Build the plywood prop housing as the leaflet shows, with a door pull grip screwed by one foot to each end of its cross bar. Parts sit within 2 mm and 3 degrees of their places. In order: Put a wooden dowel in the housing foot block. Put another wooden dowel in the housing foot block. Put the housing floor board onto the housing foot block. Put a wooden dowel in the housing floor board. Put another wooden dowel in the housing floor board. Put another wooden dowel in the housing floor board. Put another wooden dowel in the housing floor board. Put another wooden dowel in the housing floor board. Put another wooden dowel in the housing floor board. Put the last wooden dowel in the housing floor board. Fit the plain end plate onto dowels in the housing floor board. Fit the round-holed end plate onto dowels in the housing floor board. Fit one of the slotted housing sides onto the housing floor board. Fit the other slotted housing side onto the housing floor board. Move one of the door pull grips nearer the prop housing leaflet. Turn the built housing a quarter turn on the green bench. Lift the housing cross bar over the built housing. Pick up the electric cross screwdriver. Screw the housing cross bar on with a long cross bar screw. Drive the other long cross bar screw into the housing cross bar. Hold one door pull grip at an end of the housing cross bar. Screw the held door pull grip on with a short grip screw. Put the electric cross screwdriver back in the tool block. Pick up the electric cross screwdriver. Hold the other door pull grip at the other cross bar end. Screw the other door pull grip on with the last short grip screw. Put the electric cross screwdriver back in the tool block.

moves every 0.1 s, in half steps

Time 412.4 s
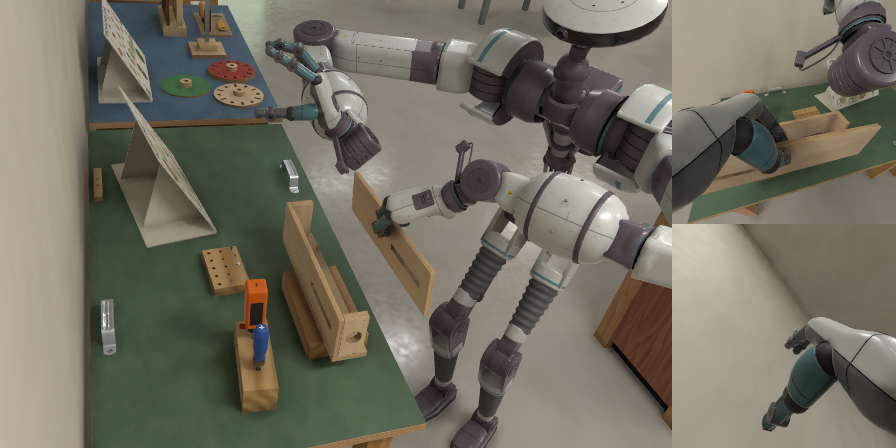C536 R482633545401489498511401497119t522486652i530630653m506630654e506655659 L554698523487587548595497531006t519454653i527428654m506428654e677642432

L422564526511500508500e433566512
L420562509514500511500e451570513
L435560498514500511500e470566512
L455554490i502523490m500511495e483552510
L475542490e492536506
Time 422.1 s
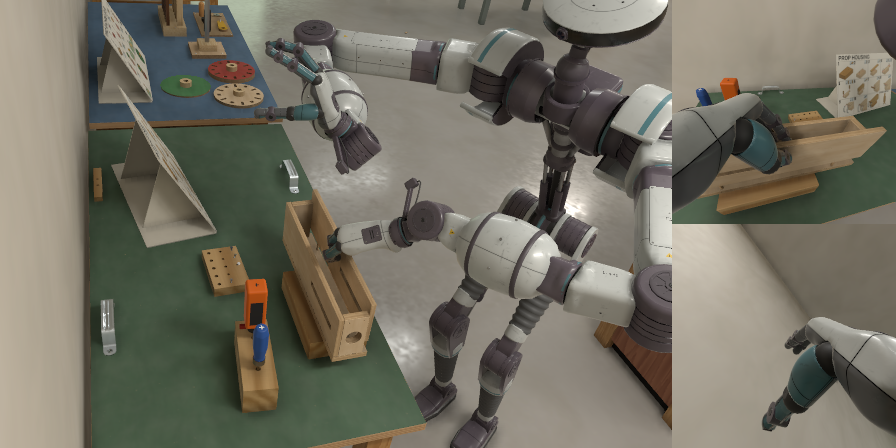C536 R482633545401489498511401497119t522486652i530630653m506630654e506655659 L532721527480582553594501535006t521455653i533429654m506428654e660665438

hold
hold
hold
hold
hold
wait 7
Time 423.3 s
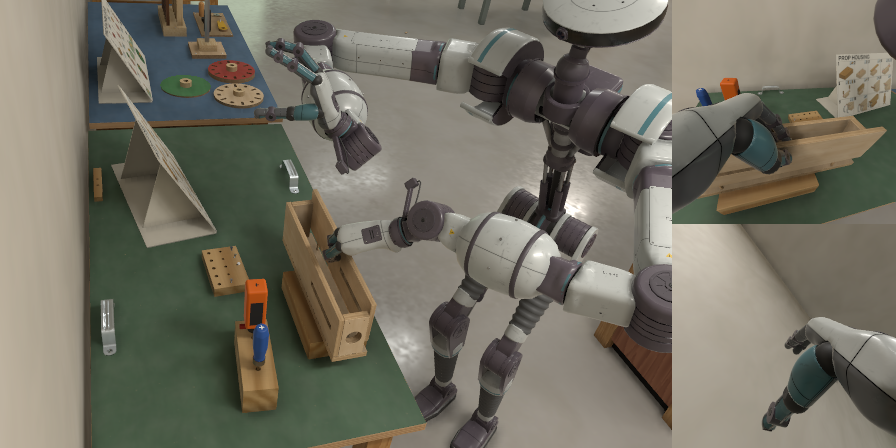C536 R482633545401489498511401497119t522486652i530630653m506630654e506655659 L532721527480582553594501535006t521455653i533429654m506428654e660665438

hold
hold
Lt509467486i496522490
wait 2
Li501521491
hold
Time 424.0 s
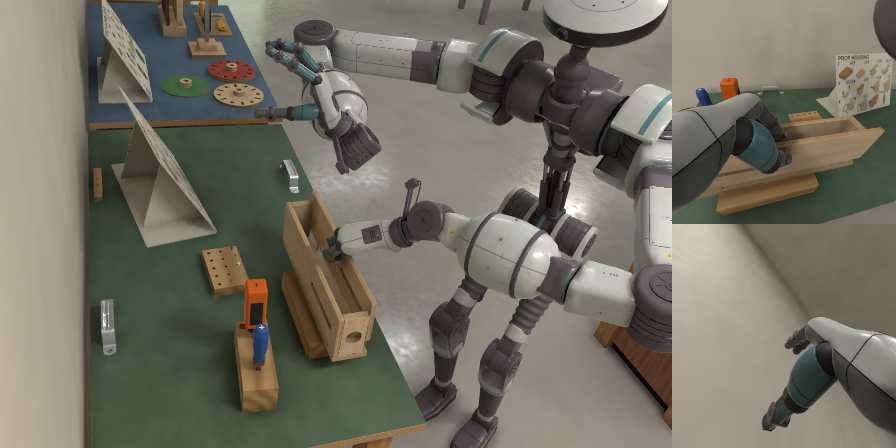C536 R482633545401489498511401497119t522486652i530630653m506630654e506655659 L532721527480582553594501535006t520455653i527429654m506428654e660665438

hold
hold
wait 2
L500502500499498498500
L500506500498498496500
L500508500
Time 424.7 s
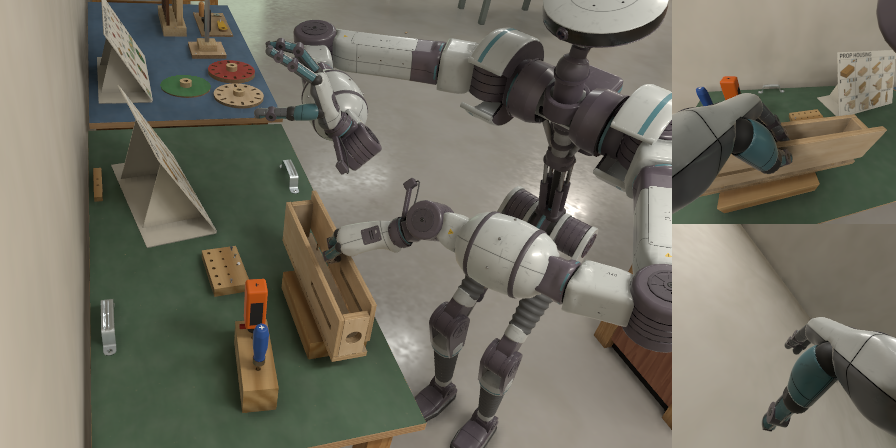C536 R482633545401489498511401497119t522486652i530630653m506630654e506655659 L532722527480583553593500536006t522455653i530429654m506428653e659665438

L499508498
L499508498t507467486
L500508500
L500512500e498504501
L500514500e498504501
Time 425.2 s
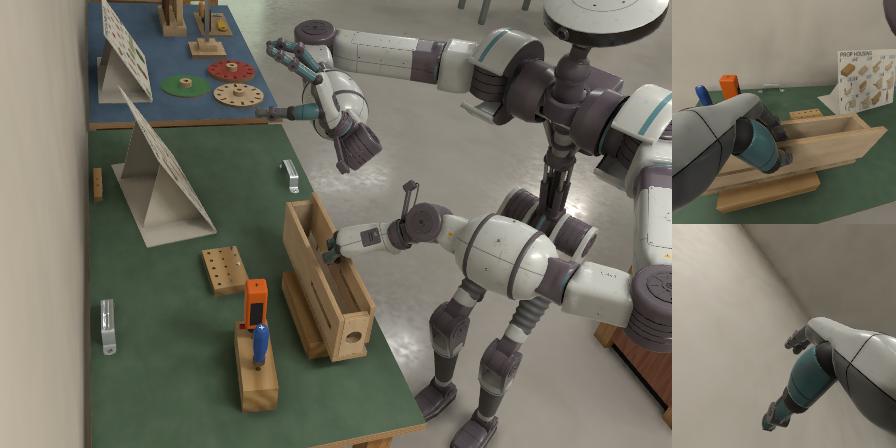C536 R482633545401489498511401497119t522486652i530630653m506630654e506655659 L532723527480583553594500535006t522455653i530429654m506428653e659665438

L500514500e498506501
Le498508501
L500514500
Lt505468486
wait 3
L500508500
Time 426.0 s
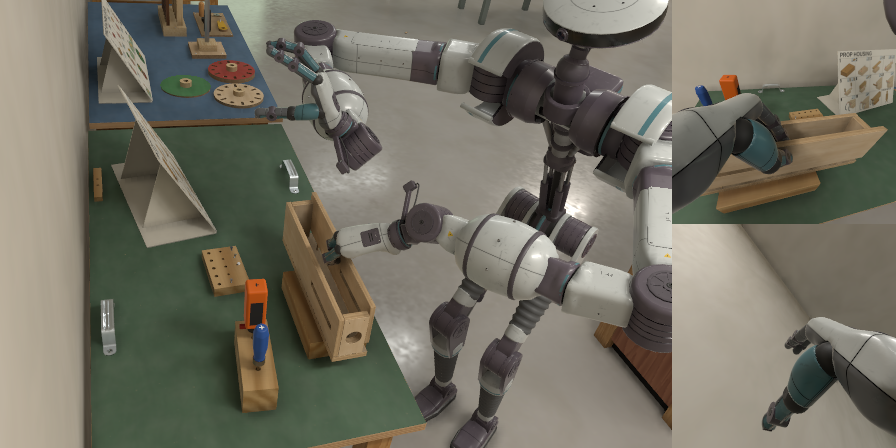C536 R482633545401489498511401497119t522486652i530630653m506630654e505655659 L532723527480583553594500535006t522455653i530429654m506428653e659665438

L500500500
L500494500
L500488500
hold
hold
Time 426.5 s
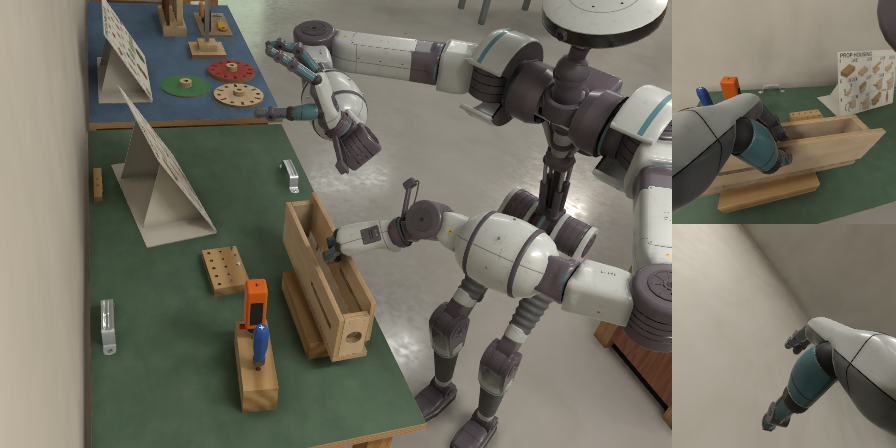C536 R482633545401489498511401497119t522486652i530630653m506630654e505655659 L532722527481583552593499536006t521455653i530429654m506428653e659664438

hold
L500498500t504468487
hold
L500498500501500502500
hold
L504492500
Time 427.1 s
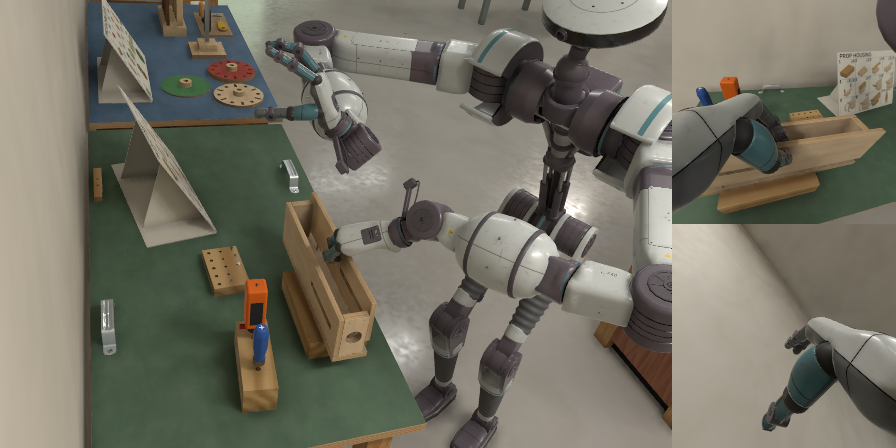C536 R482633545401489498511401497119t522486652i530630653m506630654e505655659 L532722527480583553594500535006t521455653i530429654m506428653e659665438

L507484501
L507482501
L506486504
L504490503
L503494501
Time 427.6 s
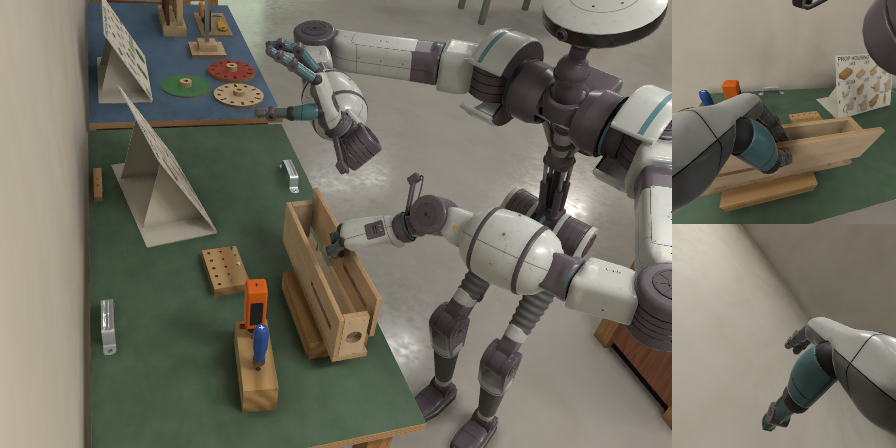C536 R482633545401489498511401497119t522486652i530630653m506630654e505655659 L533719527480583552593500536006t521455653i530429654m506428653e660663437

L502496499
Le498490501
hold
hold
hold
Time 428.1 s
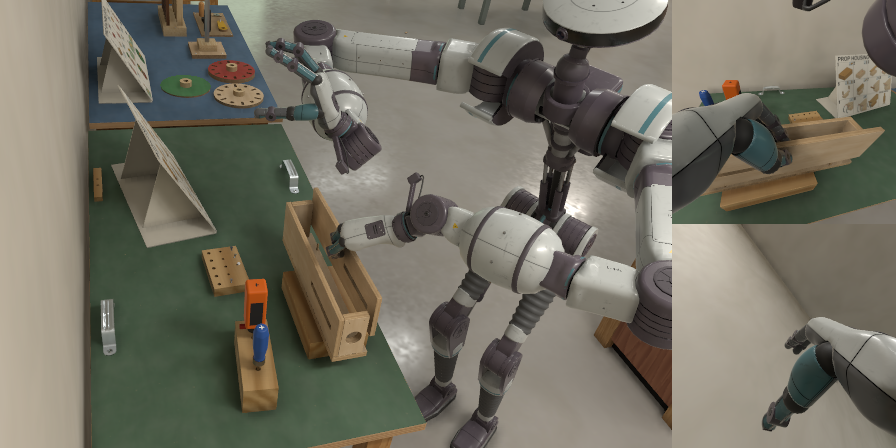C536 R482633545401489498511401497119t522486652i530630653m506630654e506655659 L533719527480583552593500536006t521455653i530429654m506428653e660662437

Lt503467486m501512494
hold
hold
hold
hold
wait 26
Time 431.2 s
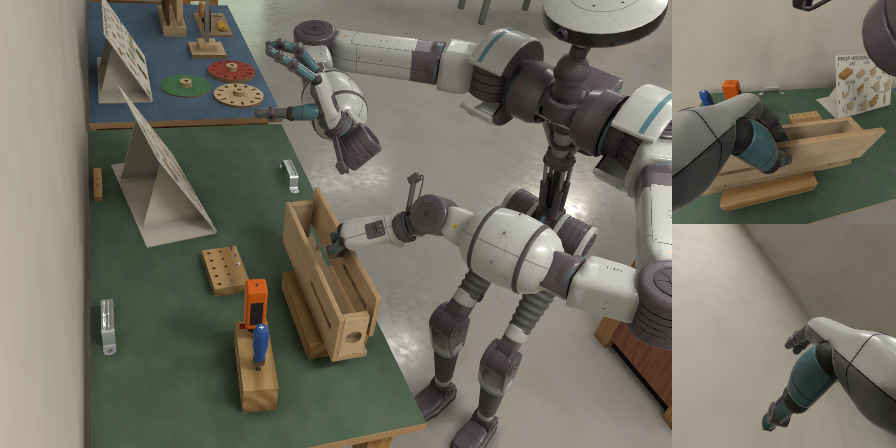C536 R482633545401489498511401497119t522486652i530630653m506630654e506655659 L533719527480583552593500536006t521455653i530429654m506428653e660662437

L496508495t502467486
L491516491
L494520492500502500500
L498514496
L500510500
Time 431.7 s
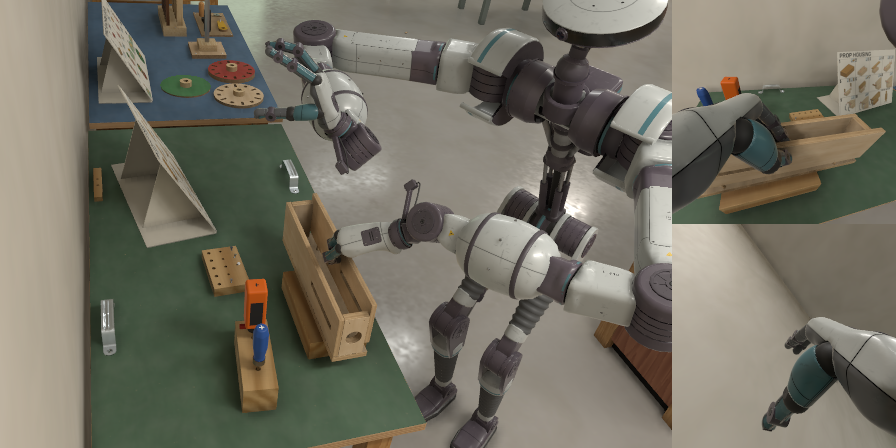C536 R482633545401489498511401497119t522486652i530630653m506630654e506655659 L532723526481583553594500535006t521455653i530429654m506428653e660664438

L500508500
L500506500
L500506500
L501508502
L501508502
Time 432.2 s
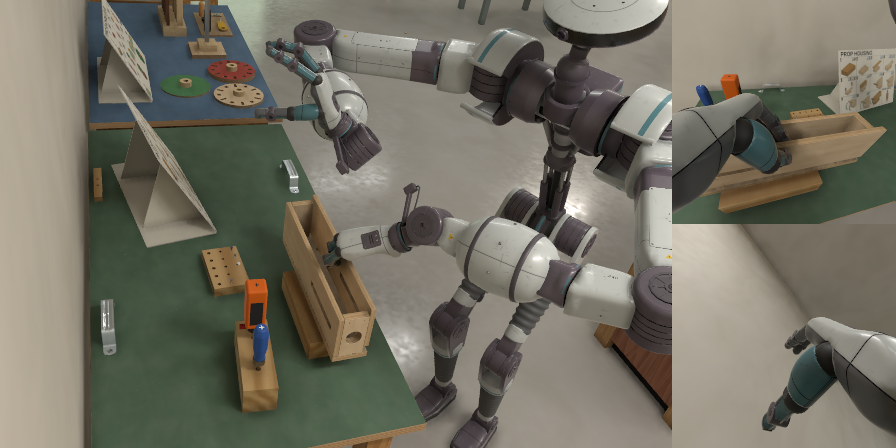C536 R482633545401489498511401497119t522486652i530630653m506630654e506655659 L532724526480583553594500535006t520455653i530429654m506428653e660665438

hold
L499506503
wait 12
L501500502
L500498500t501475490i499515494m500509496
Lt500491498i500505499m500503499
Lt500501500i501500500m500499500
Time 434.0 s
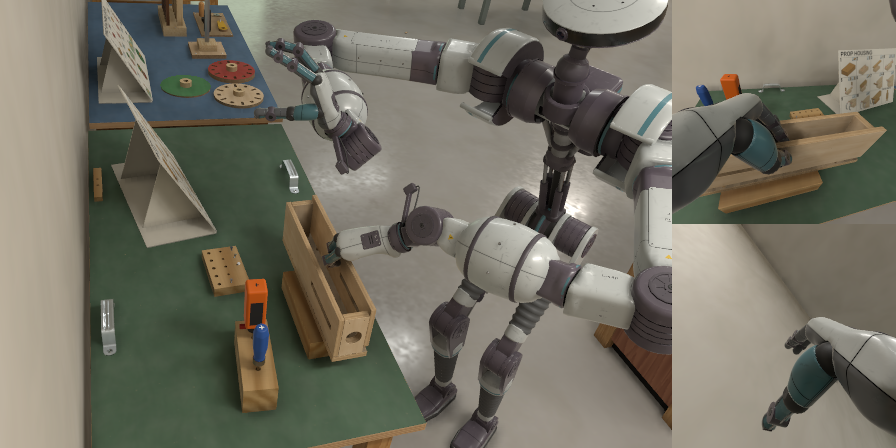C536 R482633545401489498511401497119t522486652i530630653m506630654e506655659 L532724526480583553594500535006t520455653i529429654m506428653e660665438

Li501499500
hold
Lt500500499i499499500m500499500
R500500500 Lt500502500i499497500m500497500
Lt501508500i500492500m500492500
Lt501512500i500489500m500489501
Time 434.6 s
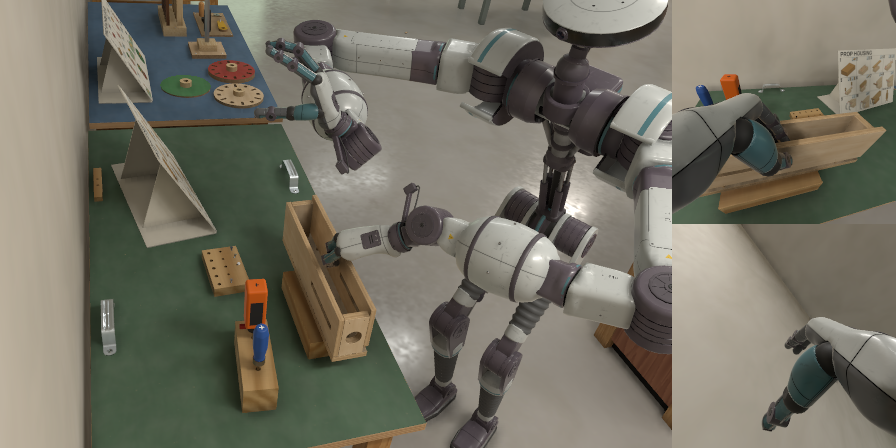C536 R482633545401489498511401497119t522486652i530630653m506630654e506655659 L532724526480583553594500535015t520460653i529425654m506423654e660665438

L500500500t501508500i500492501m500492501
Lm500497501
hold
L500496500
L500478500e498478496
L500458500
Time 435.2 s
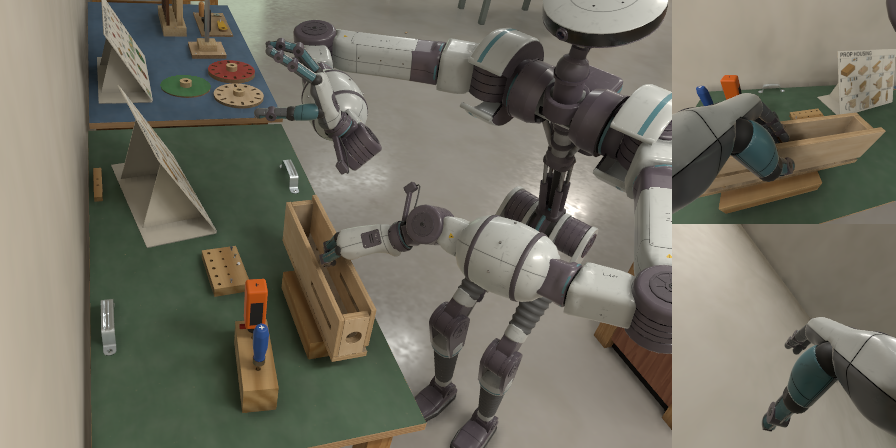C536 R482633545401489498511401497119t522486652i530630653m506630654e506655659 L532723526480583553594500535031t521468653i529416655m506416655e660664437

L501448502497500499500
L502452504493500499500
L503468507487500500500
L505488511481500498500
L506500513476500496500
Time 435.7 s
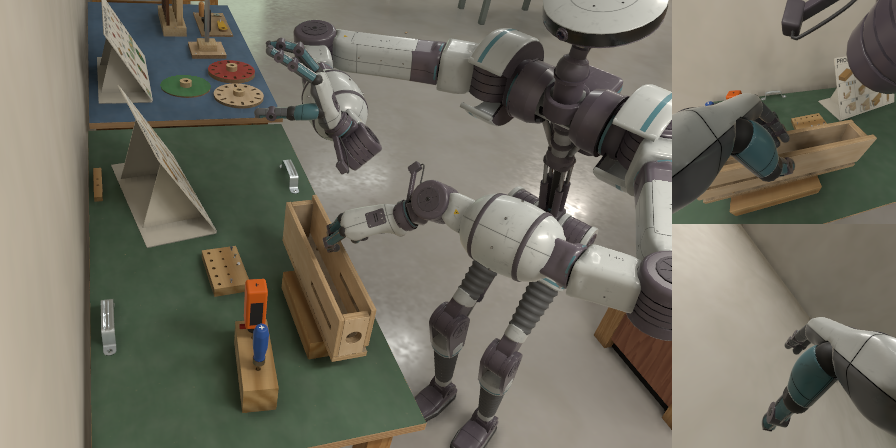C536 R482633545401489498511401497119t522486652i530630653m506630654e506655659 L533713527480586547594502535031t521468653i529417655m506416655e657656437

L506500513474500497500e465468510
L506498513476500496500
L505498511476500496500
L506500513474500497500
L509500514474500497500
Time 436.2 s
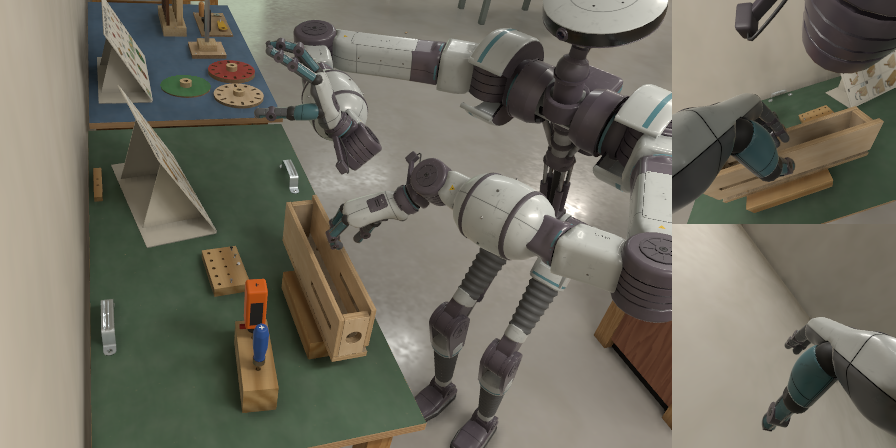C536 R482633545401489498511401497119t522486652i530630653m506630654e506655659 L535714529483595525594508534031t521468653i529417655m506416655e648649440

L507500514476500496500
L506500513476500496500
L506502513474500497500e454468524
L506500513474500497500e456466523
L505500511479500497500e460472524
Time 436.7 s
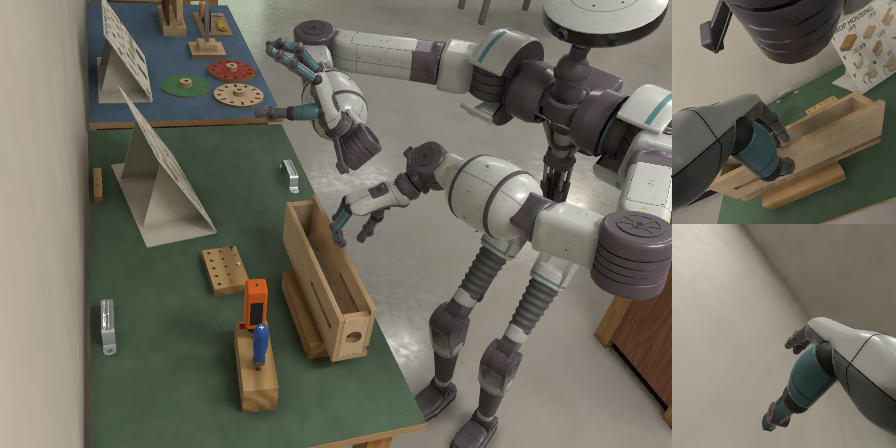C536 R482633545401489498511401497119t522486652i530630653m506630654e506655659 L536714531485599504594513532031t521468653i529417655m506416655e638642445

L504504509483500497500
L502510504490500498500
L501520502
L502524499
L500524500
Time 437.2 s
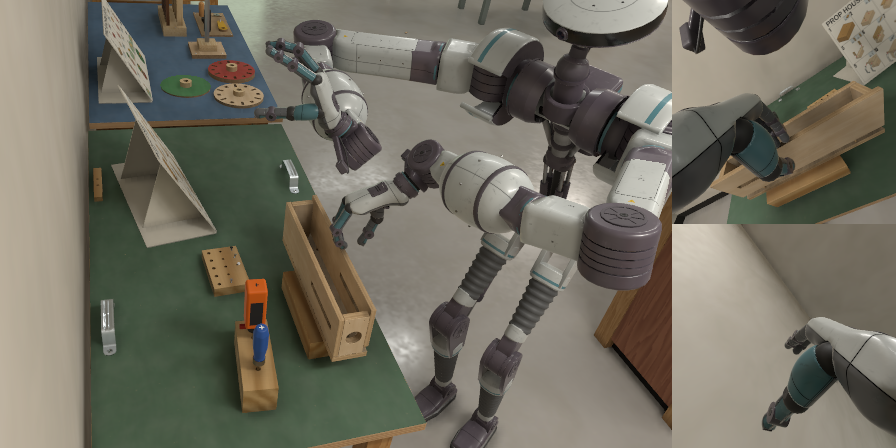C536 R482633545401489498511401497119t522486652i530630653m506630654e506655659 L537717532486599496594514531031t521468653i529417655m506416655e634642448

L500526500
L500534500i501500500m499500500e495514503
L500540500
L499546498500500496500i501500500
L502550499i501500500
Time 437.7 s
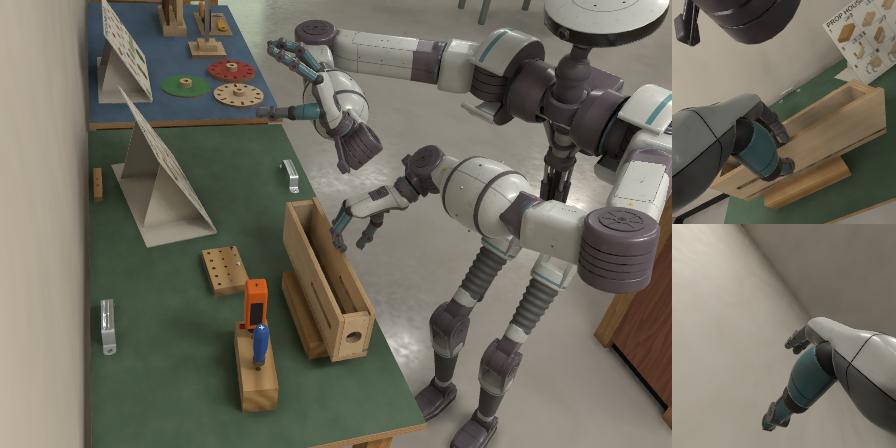C536 R483633545401489498511401497119t522486652i530630653m506630654e506655659 L537719532483598495594517531030t521468653i529417654m506417654e634644448

L502556499
L502562499
L499566498
L500564500i501499501m500499502
Li501499502m500499503
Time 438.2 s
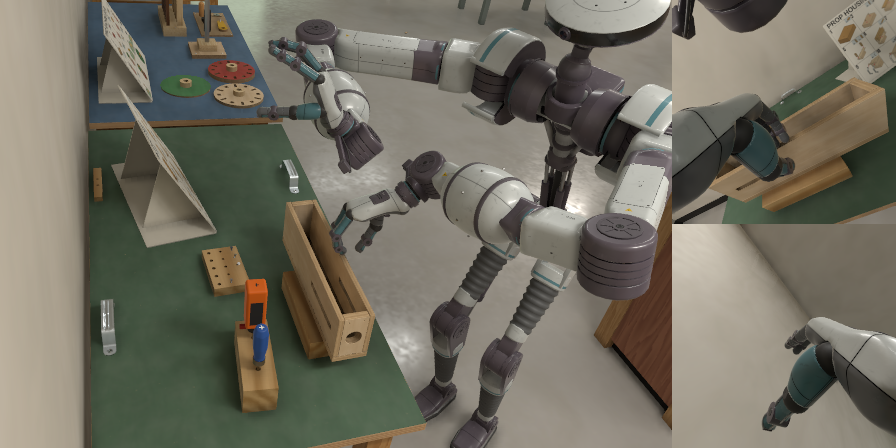C536 R483633545401489498512401497119t522486652i530630653m506630654e506655659 L537721532480598495593520531030t521468653i530417653m506418653e634648448

Lm500498503
hold
Lm500498504
Li501498502
hold
Li501498502m500497504
L499562498
L499564498i501497502
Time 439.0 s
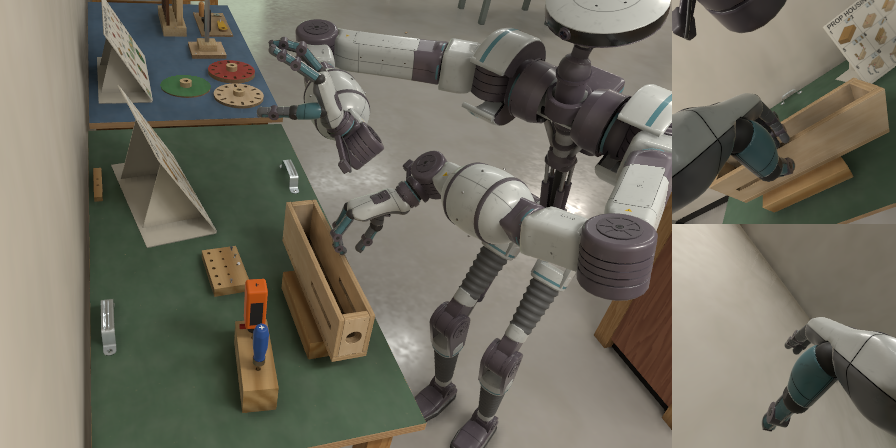C536 R483633545401488498512401497119t522486652i530630653m506630654e506655659 L537721532480598494593521531030t521468653i530418654m506418654e634648448

Lm500496504
hold
hold
Lm500496504
Li501497502
hold
Li501496502
Lm500495504
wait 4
Li502496501
hold
R484512494500500496500
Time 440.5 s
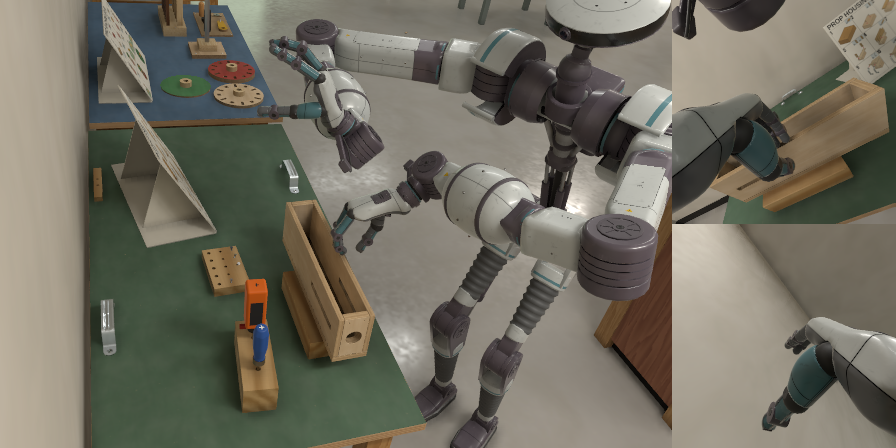C536 R484632545401488498512401498119t522486652i530630653m506630654e506655659 L537721532479598494593522531030t521468653i530417655m506417654e634648448

R477526489501498488500
R468544480503498479500e497500490 Li501496501m499495504
R456564472505496469500e498502486
R448576465504496462500e496510487
R442588463505494460500e498516486
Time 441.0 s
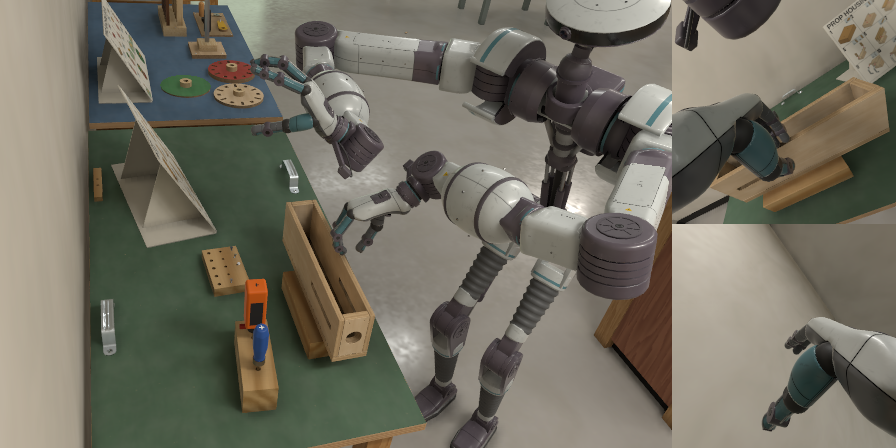C536 R477644541400508496492400495119t522486652i530630653m506630654e505657656 L537721532480598493593521531031t521468653i530417654m506417654e634648448

R439592461505494460500e498514486
R438594459506494462500e498514486
R436598460506496462500e498516481
R436598460505496464500e498518481 Lm499495505
R438596459503494465500e498516481
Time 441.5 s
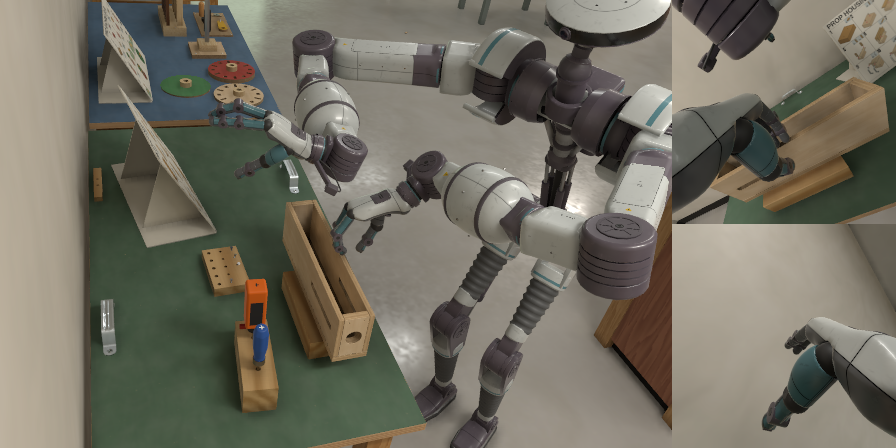C536 R464668531408540493461408490119t522486652i530630653m506630654e504661651 L537721532480598493593521530031t521468653i530417654m506417654e634648448

R438600459504494467500e498516481 Le492516506
R435598458504494467500e499516479 L497554499m499494505
R435598458505494469500e498516477 L497534499504500489500
R435600458503494470500e499516474 L497504499504500494500
R438598459503494470500e499516470 L497468499504500498500
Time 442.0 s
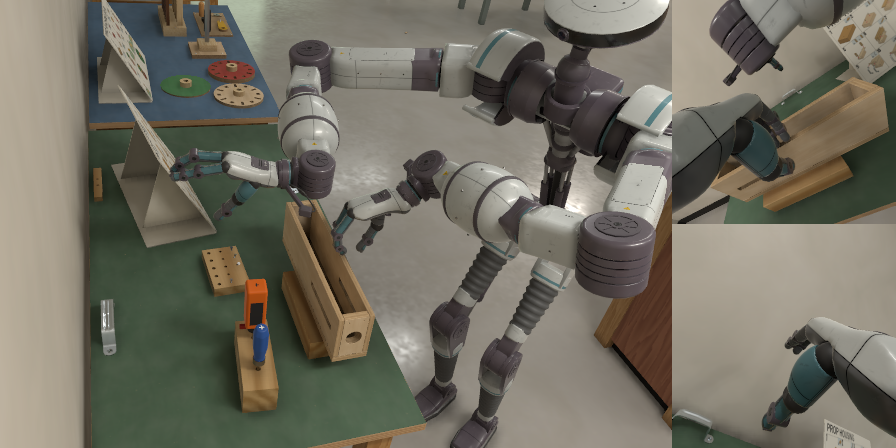C536 R450694521423563492438423484119t522486652i530630653m506630654e504665645 L537721532480598493593521531032t521468653i531414656m505416656e633646448

R443590459503494470500e499514465 L497432495503504501500i499501500
R447592463503496470500e499516465 L504410489501510502500i499503499m501503498
R449590463503494470500e499516461 L509418472500518500500m501505496
R446594462504494467500e500518458 L510452438501528497500
R443598461503494465500e501518451 L508484405501534497500
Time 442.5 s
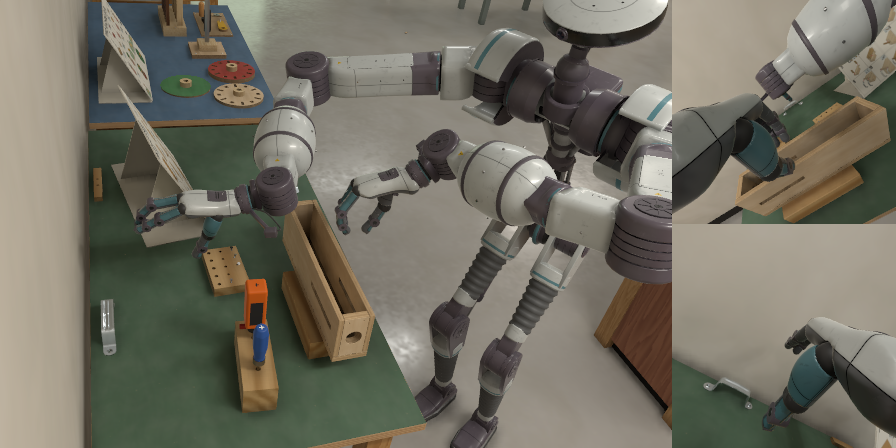C536 R436717511443582492420443479119t522486652i530630653m506630654e503669635 L538703526479598495596522519031t521468653i530416655m506416655e645633442

R443598459503494465500e502518448 L510500387502534499500m500501499
R443594461505494464500e502516439 L511500384503532501500
R447590468504494462500e504516434 L514500387504534498500
R454576473502496463500e506514435 L513494394502534499500
R465558483501496471500e506508448 L509490407503532501500
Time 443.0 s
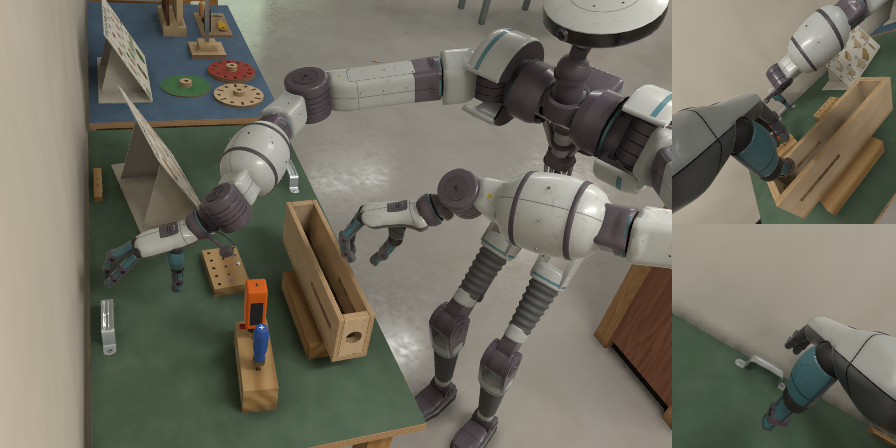C536 R424740501473596495407473474119t522486652i530630653m506630654e504673619 L540701498479598502597521490031t521468653i530416655m506417654e673626435

R477546489502496477500 L508494421502528499500
R484528494502498486500 L505492436502522499500
R490518498500498491500 L503496456500518500500e515472504
R496514500500498496500 L502502477e507490501
L500502491500504500500e500500500
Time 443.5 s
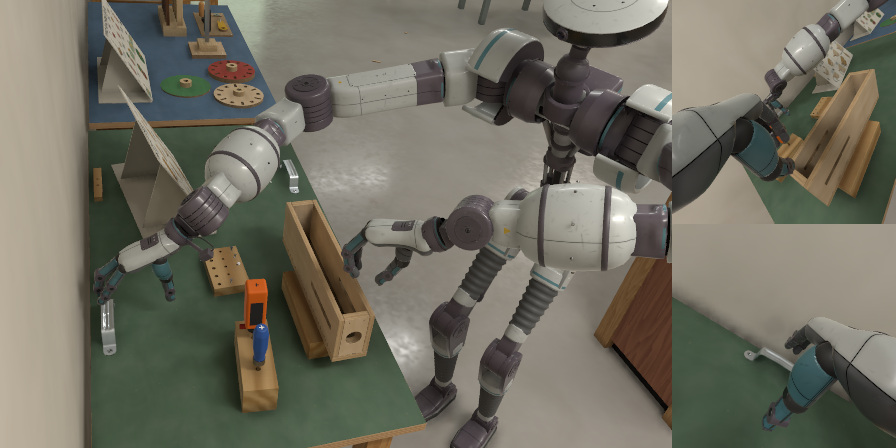C536 R421747500487599496405486471119t522486652i530630653m506630654e505674612 L542699484479598506593522472031t521468653i530416655m506417654e679617435

R498504501499500498500 L500504500e502500499
hold
hold
hold
hold
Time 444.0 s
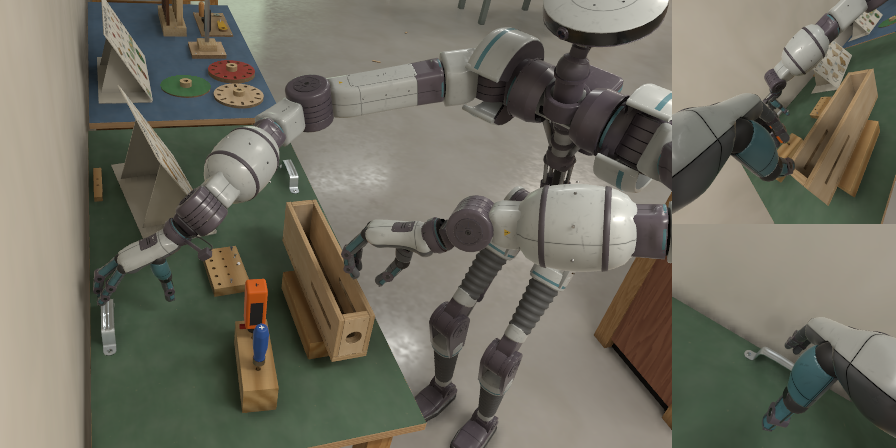C536 R421748500487599496405487471119t522486652i530630653m506630654e505674611 L542700484479598507593522472031t521468653i530416655m506417654e679617435

hold
hold
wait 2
R500504500
L500504500
hold
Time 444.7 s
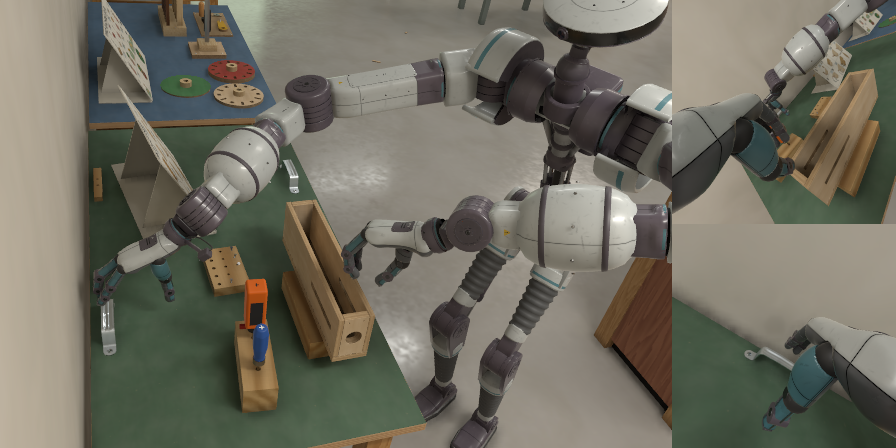C536 R421748500487599495405487471119t522486652i530630653m506630654e505674611 L542700484479598507593522472031t521468653i530416655m506417654e679617435

hold
hold
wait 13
R493516495501502502500
R486532489501504502500
R487544486
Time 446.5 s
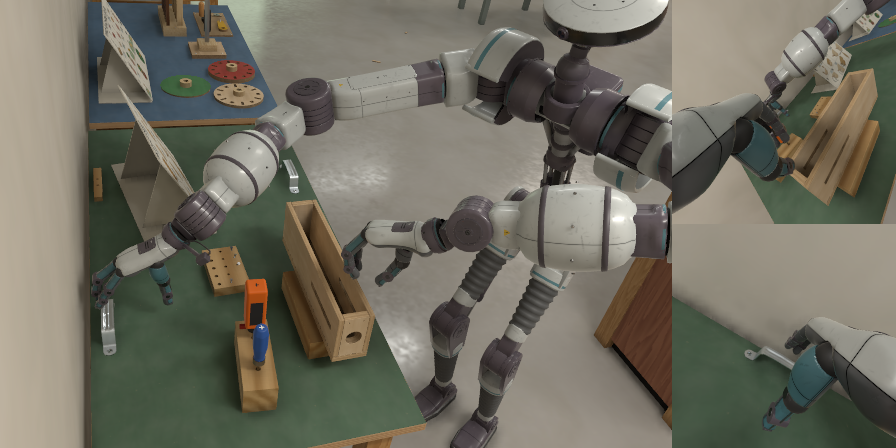C536 R420750499487599496405486472119t522486652i530630653m506630654e506676608 L542700484479598507593522472031t521468653i530416655m506417654e679617435

R491540491501502502500
R502532499501502502500
R511520504
R519508507
R523502507
